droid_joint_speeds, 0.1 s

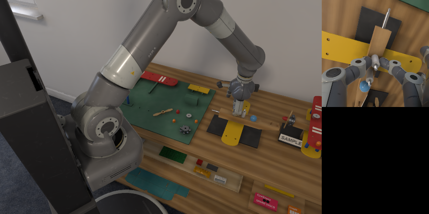R joints -5 41 -12 95 3 50 -75, 655 -35 898, 5 5 -100, 70 71 6, 11, tips 0 -18 176, 30 95 176, 0 16 178, -30 102 174. Torso joints 773. Base. Camera -50 -518 1636, 40 63 -67, 84 -55 -2

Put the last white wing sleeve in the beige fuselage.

[0.00, 0.00, 0.00, 0.00, 0.00, 0.00, 0.00, 0.89, 0.000, -0.024, 0.001, 0.000, 0.000, 0.000, 0.000, 0.018, 0.003, 0.000, 0.000, 0.000, 0.000, 0.000, 0.000, 0.00]
